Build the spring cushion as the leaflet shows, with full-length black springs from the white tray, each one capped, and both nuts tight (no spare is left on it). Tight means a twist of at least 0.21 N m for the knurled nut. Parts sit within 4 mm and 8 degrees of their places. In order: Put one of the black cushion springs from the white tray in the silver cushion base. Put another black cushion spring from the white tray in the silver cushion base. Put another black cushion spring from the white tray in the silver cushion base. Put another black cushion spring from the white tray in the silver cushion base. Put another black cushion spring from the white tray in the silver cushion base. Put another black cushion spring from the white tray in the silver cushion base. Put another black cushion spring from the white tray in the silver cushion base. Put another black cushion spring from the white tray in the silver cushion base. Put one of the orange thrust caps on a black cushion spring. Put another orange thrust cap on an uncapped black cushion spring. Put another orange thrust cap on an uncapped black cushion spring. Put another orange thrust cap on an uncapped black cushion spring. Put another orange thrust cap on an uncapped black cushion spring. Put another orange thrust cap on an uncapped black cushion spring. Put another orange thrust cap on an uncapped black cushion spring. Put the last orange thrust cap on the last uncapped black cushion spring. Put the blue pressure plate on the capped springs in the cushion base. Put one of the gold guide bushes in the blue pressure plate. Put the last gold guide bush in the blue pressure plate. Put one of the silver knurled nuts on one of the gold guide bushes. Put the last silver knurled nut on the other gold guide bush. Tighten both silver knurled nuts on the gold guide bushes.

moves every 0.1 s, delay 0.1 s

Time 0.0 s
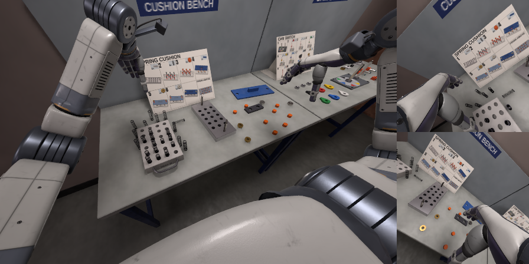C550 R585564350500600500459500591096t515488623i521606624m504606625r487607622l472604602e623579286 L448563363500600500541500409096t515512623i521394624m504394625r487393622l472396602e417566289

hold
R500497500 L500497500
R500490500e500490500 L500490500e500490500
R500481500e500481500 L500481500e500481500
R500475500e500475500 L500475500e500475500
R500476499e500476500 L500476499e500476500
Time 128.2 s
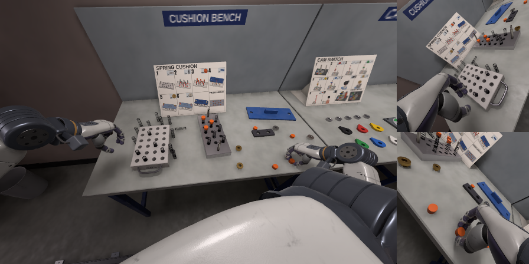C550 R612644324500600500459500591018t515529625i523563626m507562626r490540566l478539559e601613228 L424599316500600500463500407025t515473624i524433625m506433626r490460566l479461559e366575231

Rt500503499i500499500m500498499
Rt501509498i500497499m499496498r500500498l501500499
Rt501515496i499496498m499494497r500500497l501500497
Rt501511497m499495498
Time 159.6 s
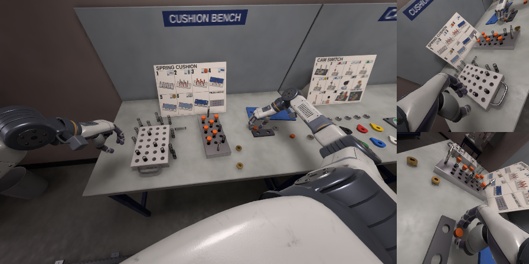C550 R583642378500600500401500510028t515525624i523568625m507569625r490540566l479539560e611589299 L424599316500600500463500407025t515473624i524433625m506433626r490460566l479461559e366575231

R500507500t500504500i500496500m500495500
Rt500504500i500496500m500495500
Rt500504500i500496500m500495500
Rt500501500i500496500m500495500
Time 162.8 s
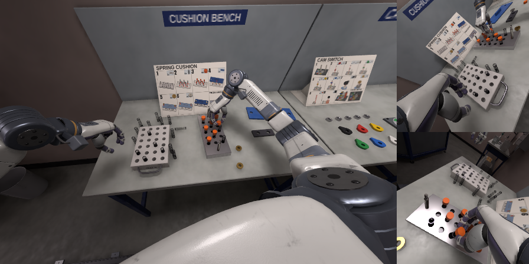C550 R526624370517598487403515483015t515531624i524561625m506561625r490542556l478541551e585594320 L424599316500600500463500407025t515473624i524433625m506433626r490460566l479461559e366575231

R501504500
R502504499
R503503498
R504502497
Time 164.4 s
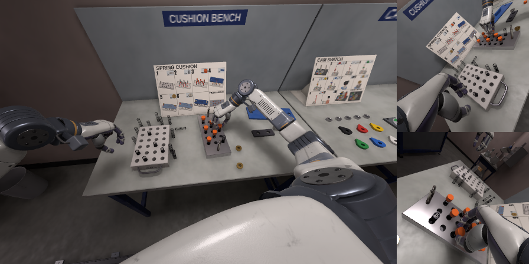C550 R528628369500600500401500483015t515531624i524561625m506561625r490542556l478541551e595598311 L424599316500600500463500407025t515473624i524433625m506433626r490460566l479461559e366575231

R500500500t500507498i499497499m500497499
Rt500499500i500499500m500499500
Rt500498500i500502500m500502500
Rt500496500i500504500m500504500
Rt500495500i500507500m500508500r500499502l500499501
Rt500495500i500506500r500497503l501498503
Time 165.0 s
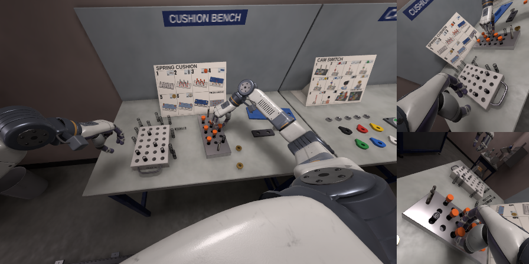C550 R528628369500600500401500483022t515528624i524564625m506565625r490542556l478541551e595598311 L424599316500600500463500407025t515473624i524433625m506433626r490460566l479461559e366575231

Rt500497500r500499506l501499505
R500498499t500499500m500501500r500500504
R504484499r500499503l500500502
R510470499500501500500r500500502l500500502
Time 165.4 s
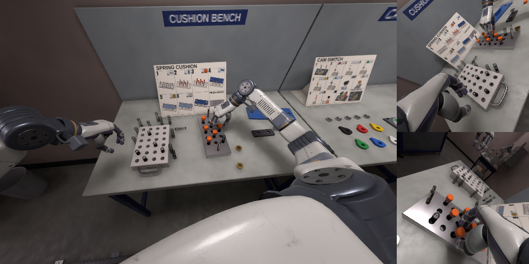C550 R528628369500600500401500483031t515524624i524569625m506570626r490540562l479540556e595597311 L424599316500600500463500407025t515473624i524433625m506433626r490460566l479461559e366575231

R526467499500505500500r500500502e522480495
R543478497500508500500r500500502l500500502
R557492496500511500500r500500502l500500502
R561500497500511500500r500500502
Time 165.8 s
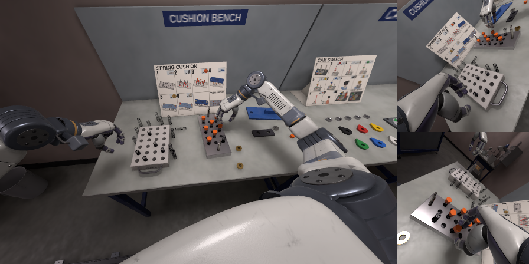C550 R539618368500600500400500490031t515524624i524569625m506570626r490540564l478539558e606589306 L424599316500600500463500407025t515473624i524433625m506433626r490460566l479461559e366575231

R562506497500511500500
R560509497500511500500
R561511496500512500500
R561511496499511500500
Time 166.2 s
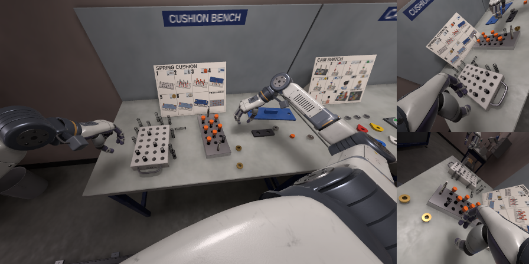C550 R562620367500600500400500505031t515524624i524569625m506570626r490540566l478539559e619582293 L424599316500600500463500407025t515473624i524433625m506433626r490460566l479461559e366575231

R560512496499511500500
R561513496500511499500
R561514496500511499500
R560514496500511499500
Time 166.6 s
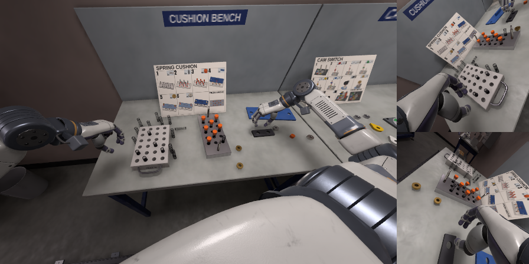C550 R585624365500600500402499520031t515524624i524569625m506570626r490540566l478539559e622585283 L424599316500600500463500407025t515473624i524433625m506433626r490460566l479461559e366575231

R560515496499511499500
R560515496499511499500
R559516497500511500500
R558516497500511500500
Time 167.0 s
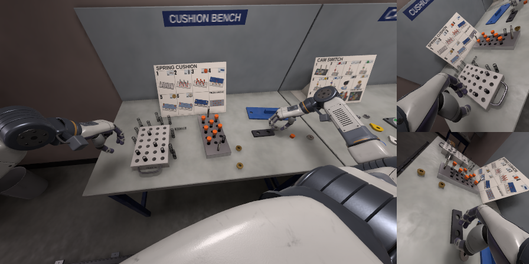C550 R608630364500600500406500534031t515524624i524569625m506570626r490540566l478539559e622587279 L424599316500600500463500407025t515473624i524433625m506433626r490460566l479461559e366575231

R553516497500510499500
R545515497500508499500
R532514498500506499500
R519513499500504499500
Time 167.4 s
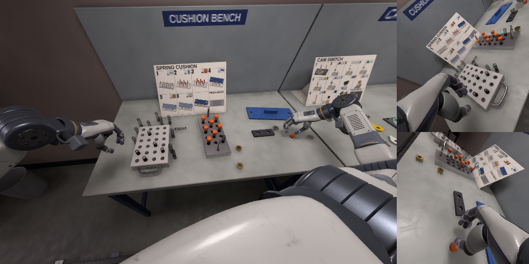C550 R627635362499600500411499545031t515524624i524569625m506570626r490540566l478539559e622587280 L424599316500600500463500407025t515473624i524433625m506433626r490460566l479461559e366575231

R508509500
hold
hold
R500500500
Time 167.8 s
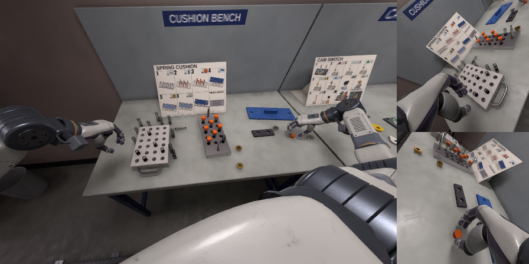C550 R631638362500600500412500548031t515524624i524569625m506570626r490540566l478539559e622587280 L424599316500600500463500407025t515473624i524433625m506433626r490460566l479461559e366575231

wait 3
R501500502
R502501503
R502505503e501496506
R501510502
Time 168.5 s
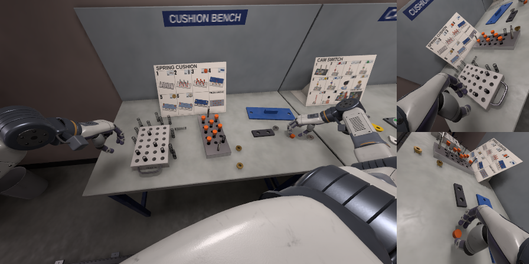C550 R631639363500600500412500548031t515524624i524569625m506570626r490540566l478539559e622587281 L424599316500600500463500407025t515473624i524433625m506433626r490460566l479461559e366575231

R500512501
R500511500t500505500i500495500m500494500
R500508500
R500506500t500505500i500495500m500494500
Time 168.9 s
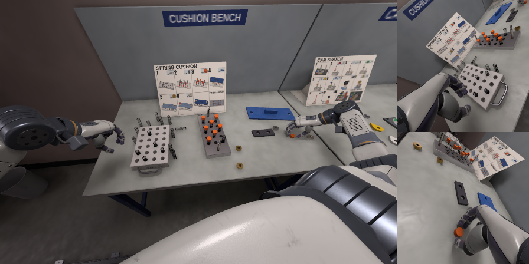C550 R631643363500600500412500548026t515526624i524567625m506567626r490540566l478539559e621587282 L424599316500600500463500407025t515473624i524433625m506433626r490460566l479461559e366575231

R500504500t500504500i500495500m500494500
Rt500504500i500495500m500494500
Rt500499500i500495500m500497500
Rt500503499i499499500m500498499
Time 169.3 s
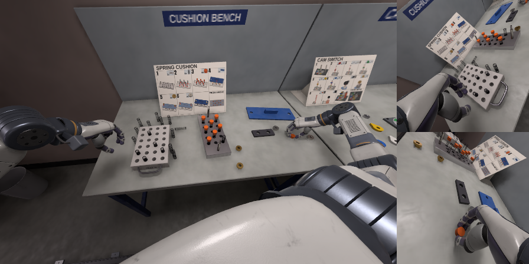C550 R631644363500600500412500548017t515529625i524562626m506561626r490540566l478539559e621588282 L424599316500600500463500407025t515473624i524433625m506433626r490460566l479461559e366575231

Rt501510497i499497498m500496497r500501498l501500499
Rt502516496i499496498m500494497r500500497l501500497
Rt501515496i499494498r500500497
R497491500r500500497l501500497
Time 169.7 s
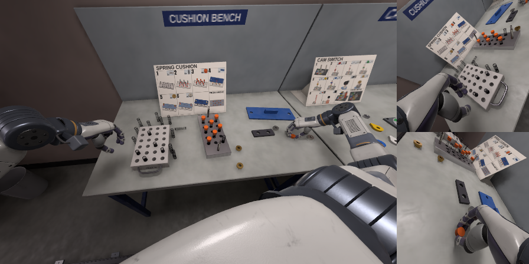C550 R631644363500600500412500548015t515531624i524562625m507561625r490540564l479540557e621588282 L424599316500600500463500407025t515473624i524433625m506433626r490460566l479461559e366575231

R493476499499499500500i499493498m499493497r500500497
R480466498499496500500r500500497l500500498
R464467496498493500500r500500497l500500498
R450473494497491499500
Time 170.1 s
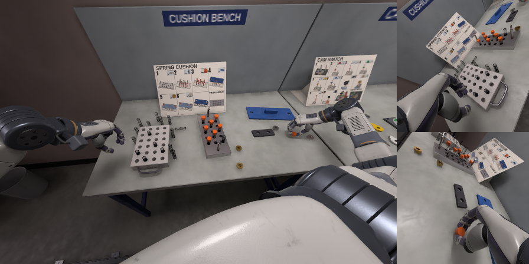C550 R627635363500600499411501545015t515531624i524561625m506560625r490540560l479540554e622586279 L424599316500600500463500407025t515473624i524433625m506433626r490460566l479461559e366575231

R444479494496490499500r500501498l500501498e503497495
R442483494496489499500
R440487494496489499500
R440489493496489499500r499501498l500501499
